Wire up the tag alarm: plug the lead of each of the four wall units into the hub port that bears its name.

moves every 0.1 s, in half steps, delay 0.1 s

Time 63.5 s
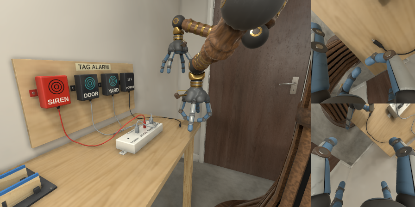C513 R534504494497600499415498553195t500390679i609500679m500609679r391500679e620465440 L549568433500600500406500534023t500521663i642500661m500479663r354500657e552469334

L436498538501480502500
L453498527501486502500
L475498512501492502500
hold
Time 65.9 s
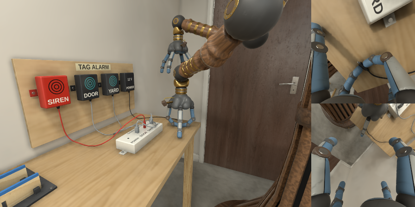C513 R534504494497600499415498553195t500390679i609500679m500609679r391500679e620465440 L533577437500600499401500516009t500513663i641500662m500484663r354500657e557473341

Lt500498497i499500500m500504496r507500506
Li496500503
Lt500497498i493500506m500505497r508500506
Li492500506m500504498r508500506
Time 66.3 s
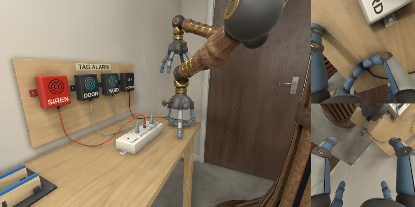C513 R534504494497600499415498553195t500390679i609500679m500609679r391500679e620465440 L533577437500600499401500516008t500513662i640500663m500485662r360500662e557473341

Li492500506r508500506
L503496501i494500504r508500505
L503478501502498499500i494500504r508500505
L499456498502494499500
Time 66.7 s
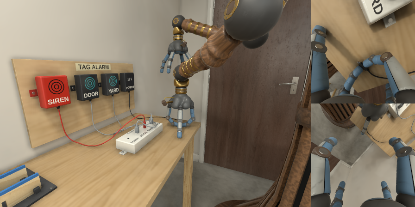C513 R534504494497600499415498553195t500390679i609500679m500609679r391500679e620465440 L533576437500600499401500516008t500513663i634500667m500485662r369500669e557473342

L492432493500482500500i495500503r505500503
L487414487501466502500e499494476
L480408483501452502500e505496475
L477414480501444502500i497500502r500501500e517500485
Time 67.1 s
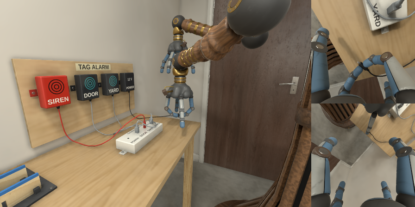C513 R534504494497600499415498553195t500390679i609500679m500609679r391500679e620465440 L530561435499600500400499497008t500513663i628500671m500485662r375500672e556471336

L474442479499440503500r499500500e524502495
L472470480501436502500i498500501e527504500
L472490480501436502500e529506504
L471498478501436502500e527506505
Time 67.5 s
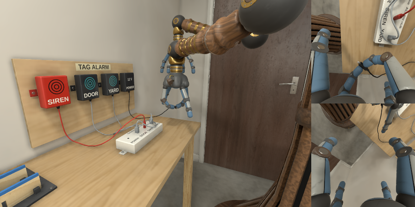C513 R534504494497600499415498553195t500390679i609500679m500609679r391500679e620465440 L524550431498600501412498453008t500513663i626500672m500485662r374500672e561471333

L472500480501436502500e525504506
L474500479501438502500
L474502479501438502500
L474512479504440503500
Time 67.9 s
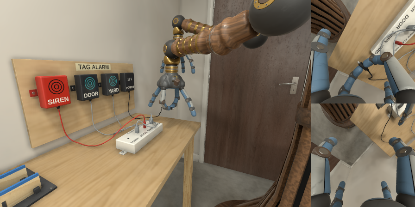C513 R534504494497600499415498553195t500390679i609500679m500609679r391500679e620465440 L518550426497600500444498417008t500513663i626500672m500485662r374500672e567472333

L478540482504450503500
L484564486501462502500
L491568491501474502500
L496558497501484502500
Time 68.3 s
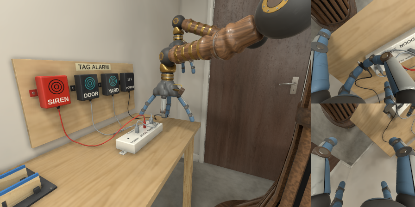C513 R534504494497600499415498553195t500390679i609500679m500609679r391500679e620465440 L513561423496600500476499403008t500513663i626500672m500485662r374500672e571473335

L499540498
L502522499
L502514499
L502516499
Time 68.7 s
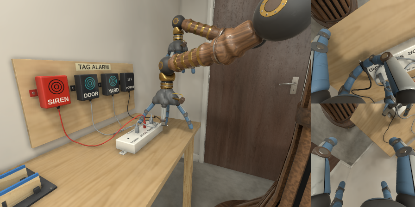C513 R534504494497600499415498553195t500390679i609500679m500609679r391500679e620465440 L512569423495600500481500402008t500513662i626500672m501486662r374500672e572474338

L498516501t500498499i502500499m499502499r498500499
L495512503i504500498r497500498
Li504500497m498502499r496500497
L498500501i503500498
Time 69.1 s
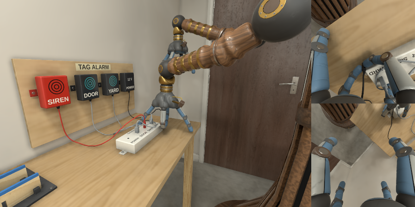C513 R534504494497600499415498553195t500390679i609500679m500609679r391500679e620465440 L511572423495600500481500402008t500513663i628500671m502486662r372500671e572474339

hold
hold
Lt500496497i501500499m496504497r499500499
L500494500t500491493m496511492
